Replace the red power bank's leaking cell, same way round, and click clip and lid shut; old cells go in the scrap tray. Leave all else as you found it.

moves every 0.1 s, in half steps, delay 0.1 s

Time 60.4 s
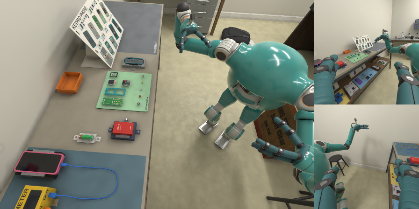C556 R554625418524530408403499474126t500425646i512574647m488574647e552676498 L596617303436507576576515563126t500575645i512426647m488426647e666676281

hold
R500494500e495500493 L500494500
R501482502e487492481 L501480502e510478498
R501468502e484480474 L503466503e515460499
R503456501e484468474 L503454501e513450500
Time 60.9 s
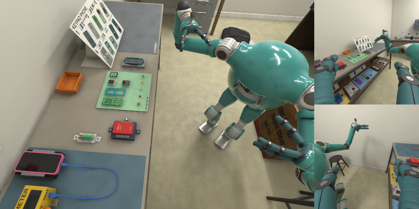C556 R554621418524530408403499474126t500425646i512574647m488574647e549674495 L596613303436507576576515563126t500575645i512426647m488426647e668671280

R503446501e481456477 L500446500e510442498
R500450500e485456482 L499450498500500500500e508446499
R500458500e493462486 L500458500e507454502
R500458500498500501500e493464486 L500458500e505456502
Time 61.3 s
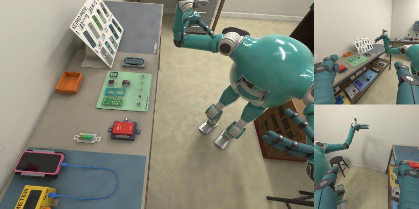C556 R554610418524530408403499474126t500425646i512574647m488574647e546665491 L596602304436507576576516563126t500575645i512426647m488426647e669659281

R499462498e493466488 L499462498e505458502
R497464499e493466488 L499466498e507460502
R498464501e493466486 L499466498e508462504
R500472500502500499500e496474484 L499472498e508466505
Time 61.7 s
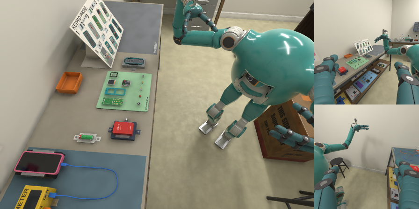C556 R554602418524529408403499474126t500425646i512574647m488574647e545657488 L596593303436507576576516563126t500575645i512426647m488426647e671650281

R499488498e498488484 L497490499e510480505
hold
hold
R500500500
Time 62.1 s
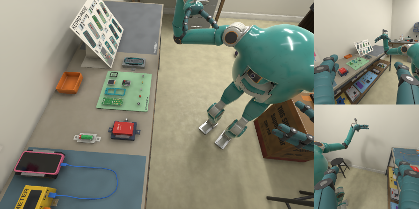C556 R554601418524530408403499474126t500425646i512574647m488574647e545656485 L596592303436507576576515563126t500575645i512426647m488426647e672647282

hold
hold
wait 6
B503501498
B511502493
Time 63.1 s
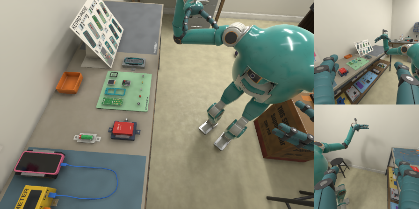C556 R554600418524530408403499474126t500425646i512574647m488574647e544656485 L596592303436507576576516563126t500575645i512426647m488426647e671647281

B520503487
B529504481
B537505476
B544506471
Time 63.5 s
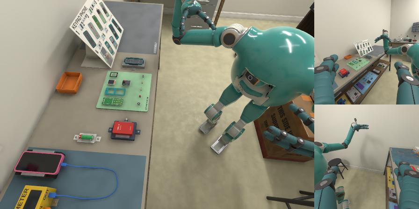C556 R547600415520530407402499479126t500425646i512574647m488574647e541656483 L584592299439507579579516559126t500575645i512426647m488426647e656647272

B550507467
B556508463
R497500499 B561509460
B564509458
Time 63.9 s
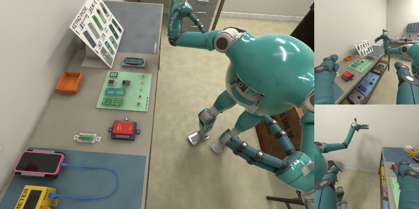C556 R533600410510530405401499489126t500425646i512574647m488574647e533656477 L557592290448507585585516550126t500575645i512426647m488426647e624647255

B566508456
B567508455
B568509455
B567509456
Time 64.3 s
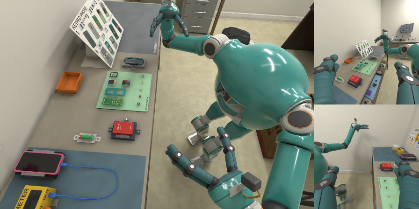C556 R513600406497530405400499503126t500425646i512574647m488574647e522656473 L521592284460507592591516538126t500575645i512426647m488426647e582647240

B564508457
B561508459
B556508463
B551507467
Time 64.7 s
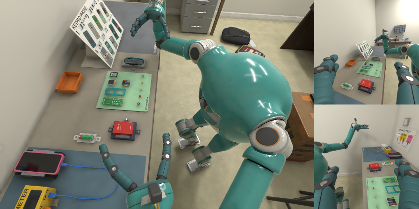C556 R494600404485530406401499516126t500425646i512574647m488574647e512656469 L486592282473507596595515526126t500575645i512426647m488426647e543647231

B545506470
B537506475
B529505480
B521503486
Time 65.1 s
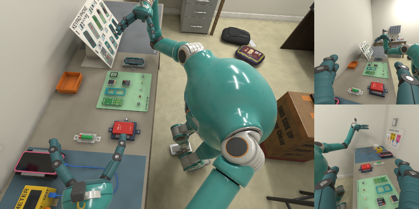C556 R481601405477530407403499524126t500425646i512574647m488574647e506656468 L463592284481507598597515518126t500575645i512426647m488426647e517647228

B512502492
hold
hold
hold
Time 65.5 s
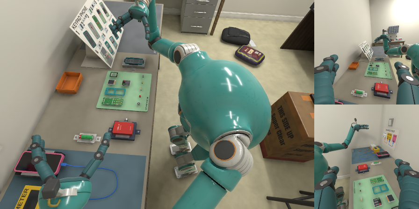C556 R478600405475530408403499526126t500425646i512574647m488574647e505656468 L457592284483507598598515516126t500575645i512426647m488426647e513647228

hold
hold
hold
hold
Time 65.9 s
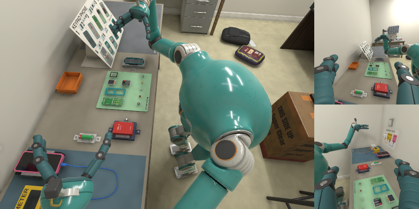C556 R479600405475530408403499526126t500425646i512574647m488574647e505656468 L458592284483507598597516516126t500575645i512426647m488426647e513647228

hold
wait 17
R499510479504498500500t500506500i500494500m500494500 L495512504499494496500t500494500i500506500m500506500
R495522457509494501500t500512500i500488500m500488500 L488524507495486493500t500488500i500512500m500512500
R492534437513490501500t500511500i500489500m500489500 L480536510492478490500t500488500i500512500m500512500
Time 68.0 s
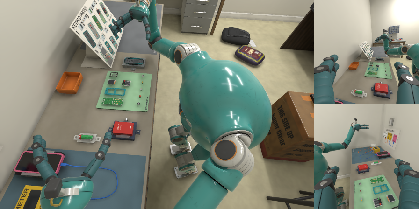C556 R479602402476532408403498525125t500428646i512570647m488570647e504656468 L457594285480509598597514519125t500572646i512430647m488430647e514648227

R490542422517488500500t500505501i500499500m500499500 L477544513491474488500t500490500i500511500m500511500
R487546413517488500500t500513503i500491502m500491502 L476550515491470486500t500493500i500511500m500511500
R484548410518490502500t500499499i500497499m500497499 L475552513490468485500t500495500i500511500m500511500
R480552411515492501500t500499498i500498499m500498499 L476554511490470485500t500495500i500511500m500511500
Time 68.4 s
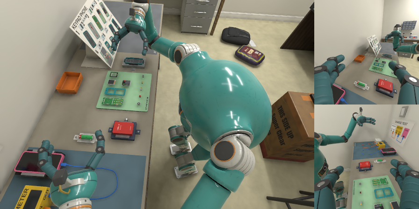C556 R476612384484543411401495515103t500441648i512561648m488561648e500652467 L451604288461518590592507538098t500559646i512444647m488444647e521651223

R474554414511492502500t500497498i500502499m500502499 L480556510491470486500t500494499i500511498m500511498
R472556414509492501500t500515501i500489501m500489501 L483554506491468486500t500493500i500511494m500511494
R472558414509494501500t500501500i500500499m500500499 L485554501490468485500t500492500i500512489m500512489
R478560418511494500500i500501499m500501499 L489554500490468485500t500491498i500506493m500506493
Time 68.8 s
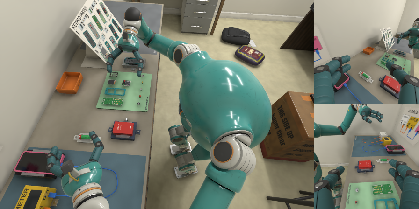C556 R472624365489551415401493508093t500445647i512555648m488555648e493647464 L447616289444529577581500559076t500552646i512459643m488459643e527651219

R483564421509494501500i500506499m500506499 L493554498490470485500t500491495i500504493m500504493e520496486
R489570423507496502500 L496554495490470485500t500491491i500502495m500502495e515496490
R496572425507496502500 L497554493490468485500t500494493i500502496m500502496e515494490
R501566434507496502500 L503554490491468486500t500495493e514494491
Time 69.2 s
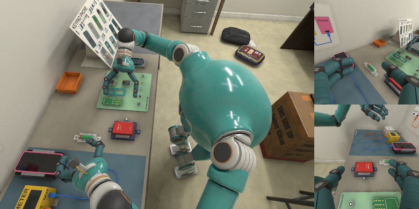C556 R469639348493557418400492503103t500439646i512560647m488560647e484647456 L445628288432542560565497576058t500540640i512465634m488465634e531650216

R504562441507496502500 L507554489490470485500t500496495e508496493
R503554450504498500500 L508552488490472485500t500496498i500501500m500501500
R502542459504498500500 L510546488491472486500t500495501i500505499m500505499
R502532471 L513542489491474488500t500500499i500501500m500501500
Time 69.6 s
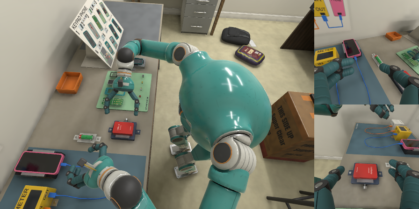C556 R470652336495560420400491500104t500439646i512560647m488560647e479653447 L446640285425553540545496589052t500535634i512466633m488466633e533649215

R501522480 L513536489492478490500t500501498i500499500m500499500
R502512489502500499500 L511532490492482490500
R500504496 L509530490495484491500
L510524492495486493500
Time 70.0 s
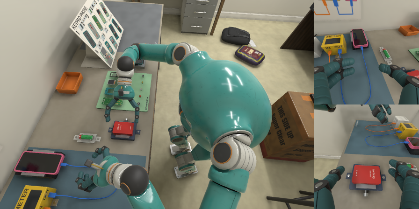C556 R471656332495562421400491499104t500439646i512560647m488560647e477654444 L449648282424560525530498595051t500535632i512467633m488467633e532649215

L509520495496488495500
R500500500 L505516496496490495500
L503512497499494496500
L502506499499498498500
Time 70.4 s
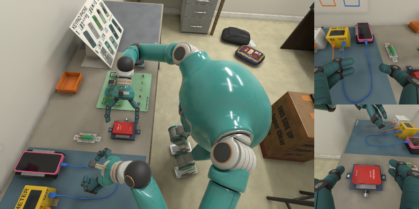C556 R471656332495562421400491499104t500439646i512560647m488560647e477654444 L450652281425564517522500598052t500535632i512466633m488466633e532650216

hold
hold
hold
Re499476513
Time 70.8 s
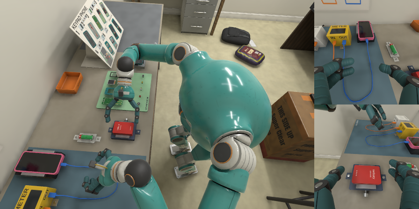C556 R471656332495562421400491499104t500439646i512560647m488560647e477654444 L450653281425564516521500598052t500535632i512466633m488466633e531650216

Re496446525
R500498500e495434527
Re496434525
Re499434520
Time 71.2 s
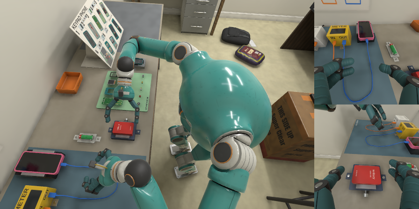C556 R471656332495562422400491499104t500439646i512560647m488560647e476641449 L450653281425564516521500598052t500535632i512466633m488466633e531650216

Re500436517
Re500452513
hold
hold
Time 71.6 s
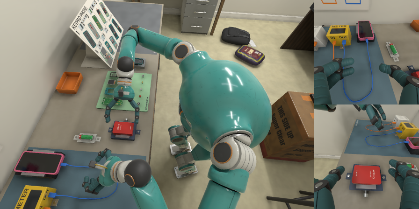C556 R471656332495562421400491499104t500439646i512560647m488560647e476632452 L450653281425564516521500598052t500535632i512466633m488466633e531650216

hold
R500516496
R501534491
R501538491
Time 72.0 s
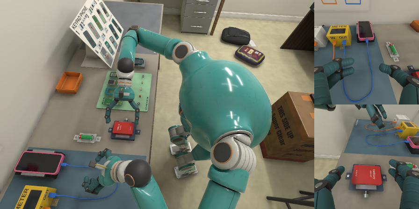C556 R471659331496562421400491499104t500439646i512560647m488560647e476634451 L450652281425564516521500598052t500535632i512466633m488466633e531650216

R501536491
R500532494
R501528497499498503500
R500524500
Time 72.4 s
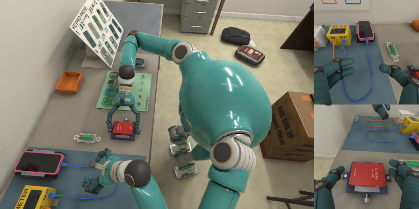C556 R471666329496561421400491498104t500439646i512560647m488560647e476639450 L450652281425564516521500598052t500535632i512466633m488466633e531650216

R500520500500500500500
R500516500
R500512500
hold
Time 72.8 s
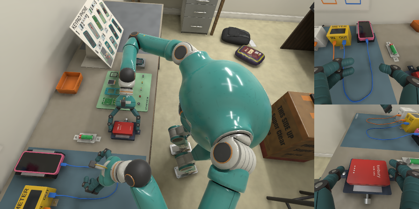C556 R471670329496561421400491498104t500439646i512560647m488560647e477641450 L450652281425564516521500598052t500535632i512466633m488466633e531650216

hold
Rt500505500i500496500m500496500
Rt500513500i500488500m500488500
Ri500488500m500488500
Ri500488500m500499500
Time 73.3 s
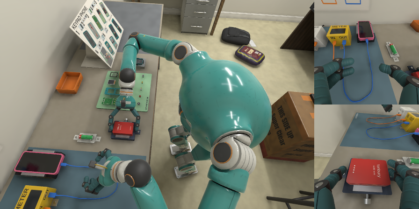C556 R471670329496561421400491498087t500449646i512551647m488554646e477641450 L450653281425564516521500598052t500535632i512466633m488466633e531650216

Rt500504500i500488493m500502500
R502500499t500491499i500488489
Rt500494500i500491491m500498501
Rt500505500i500497504m500489501
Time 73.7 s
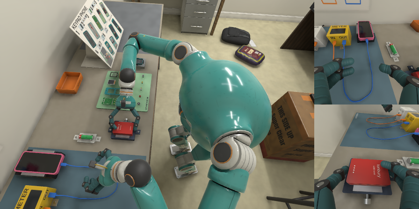C556 R471670329496561421400491498084t500445645i512536637m488557646e477642450 L450652281425564516521500598052t500535632i512466633m488466633e531650216

Rt500522500i500492507m500481501
Rt500529497i500487504m500475499
Rt500524497i500486500m500476499
Rt500525496i500488492m500471498
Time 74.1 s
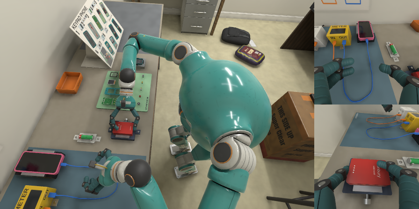C556 R471670329496561421400491498069t500454646i512526643m488555647e477642450 L450652281425564516521500598052t500535632i512466633m488466633e531650216

Rt500525496i500493491m500469498
hold
Rt500525496i500501497m500468498
hold
hold
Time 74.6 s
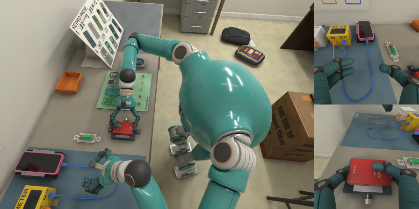C556 R471670329496561421400491498065t500455646i512520634m488555647e477642450 L450652281425564516521500598052t500535632i512466633m488466633e531650216

R500496500
R504494500
R504490500
R504484500 L501500504499500498500
R503484501 L509502518497500493500
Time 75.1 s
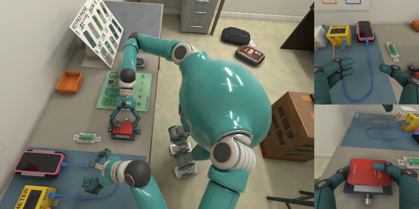C556 R472669329496561421400491498065t500455646i512520634m488556647e477641450 L450653281425564516521500598052t500535632i512466633m488466633e531649216

R500482500 L518506538495500487500
R495476504e497476503 L526510559492500479500
R487472511 L533512573492500473500
R467480525 L539512582491502471500e413476564
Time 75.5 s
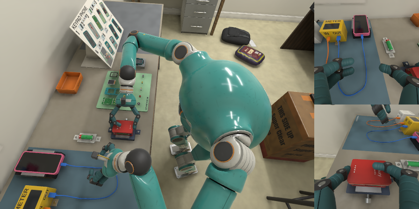C556 R471664330496561421400491498065t500456646i512520634m488556647e476636451 L455654291433573514521501598052t500535632i512466633m488466633e517647224

R448494538 L540514585491502469500e418450560
R438502546 L536514580491500471500e427436557
R438504546 L533512573492500473500e437438555
R439504544 L531510567493502475500e447442554
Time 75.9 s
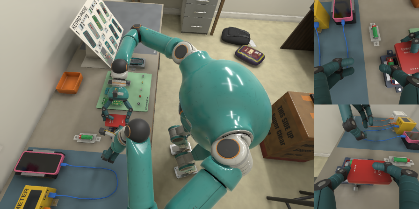C556 R460663338496561421400491498065t500456646i512520634m488556647e481632457 L464658309451587509523503597052t500535632i512466633m488466633e501635237

R443504541 L527510560494502477500e457446552
R450506538 L524508553497500480500e468454546
R455512534 L521508545497500482500e475460541
R465522526 L516506539497502486500e481462535
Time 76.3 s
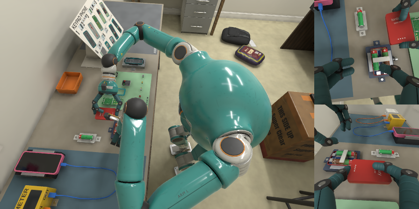C556 R448664346496561421400491498065t500456646i512520634m488556647e484632460 L470660321466594505524504597052t500535632i512466633m488466633e493625247

R477532517 L514504533498502488500e485466529
R486534509501502502500 L512502526499500492500e489474523
R495534504 L509502518498500494500e493480515
R500530500 L503502509
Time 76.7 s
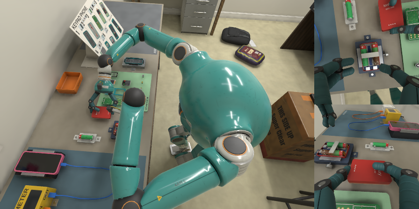C556 R443671350495561421400491499065t500456646i512520634m488556647e485635460 L473661328473596503525504597052t500535632i512466633m488466633e490619253

R500526500
R500520500
R500514500t500518498m500475499
Rt500506500m500491501
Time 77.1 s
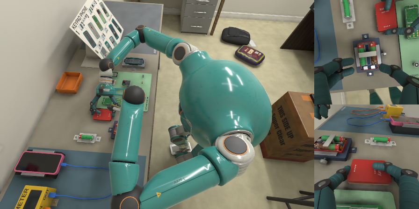C556 R443676350495561421400490499065t500456646i512520634m488556646e485637460 L473661329474596502525504597052t500535632i512466633m488466633e490618253

R499504498t500499500i500501500m500501500
Rt500497500i500503500m500502500
Rt500496500i500504500m500502500
Rt500495500i500505499m500503500
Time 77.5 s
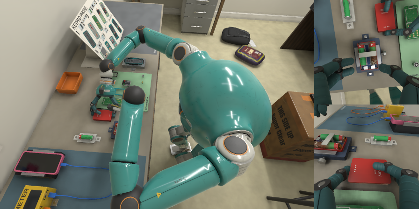C556 R443676350495561421400491499069t500454646i512522635m488559646e485638460 L473661329474596502525504597052t500535632i512466633m488466633e490618253

Rt500486500i500518504m500512501
Rt500479499i500527512
Rt500477498i500530511m500511500
Rt500480497m500502500
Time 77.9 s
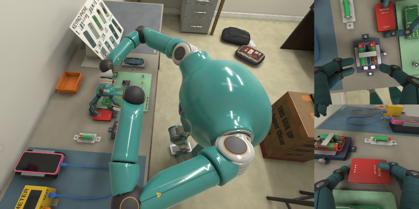C556 R443676349495561421400491499100t500440646i512543643m488570647e485637459 L473661329474596502525504597052t500535632i512466633m488466633e490618253

Rt500487497i500512502m500498500
Rm500494500
Rt500497499m500494500
Rt500500499m500494499
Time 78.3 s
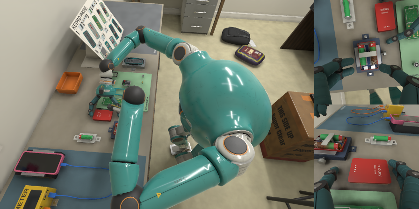C556 R443676350495561421400491499122t500425643i512560647m488568647e485638460 L473661329474596502525504597052t500535632i512466633m488466633e490618253

Rt500502500m500494499
R500500500500500500500t500504501m500495500
Rt500506502m500497500
Rt500507502
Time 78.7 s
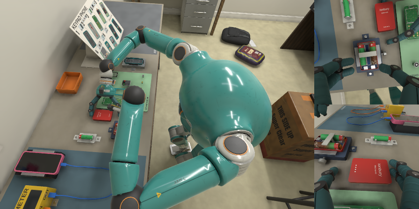C556 R443676350496561421400491499117t500426643i512560647m488561647e485638459 L473661329474596502525504597052t500535632i512466633m488466633e490618253

Rt500507502
Rt500507502
Rt500507502
L496502501500500496500
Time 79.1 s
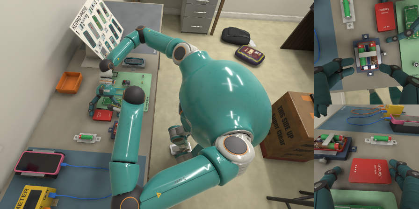C556 R443676350496561421400491499111t500432645i512560647m488560647e485637459 L473661329474596502525504597052t500535632i512466633m488466633e490618253

Rt500505501 L486512503500500489500
L479520506500500487500
L478522508499500485500
L478520508499500485500
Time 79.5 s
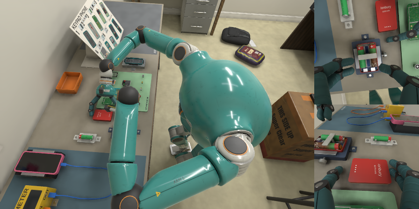C556 R443676350496561421400491499108t500435646i512560647m488560647e485637459 L470664330481598502525503597052t500535632i512466633m488466633e489621255

L481518505500500487500
Rt500501500 L486520503501500491500
L492520501500500496500
L496520501
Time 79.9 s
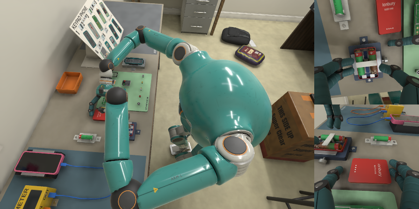C556 R443676350496561421400491499107t500436646i512560647m488560647e485637459 L467669331490599502525501597052t500535632i512466633m488466633e488624256

Rt500500501 L498516501
L498510501
R500502500t500499500 L500504500
Rt500499500
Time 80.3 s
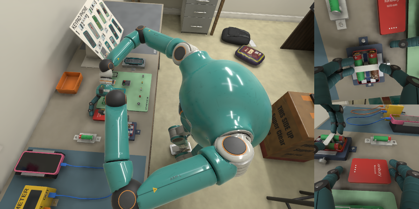C556 R443676350496561421400491499108t500435646i512560647m488560647e485637459 L466672331490599502525501597052t500535632i512466633m488466633e488625257

Rt500498500
Rt500498500 Lt500495497i500505497m500505497
hold
Rt500497499 Li500505498m500505498
Li500505499m500499500
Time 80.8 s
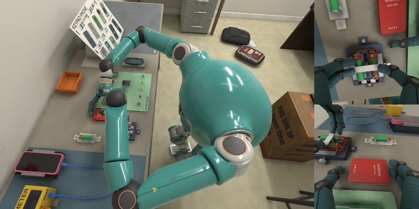C556 R443676350496561421400491499108t500435646i512560647m488560647e485637459 L466672331490599502525501597044t500531630i512471630m488469631e488625256

Rt500497499 Lt500502502i500501500m500501500
Rt500497499 Lt500500501i500501499m500503499
Rt500497499
Rt500497499 Lt500498499i500502500m500504499
Rt500497499 Li500501500
hold
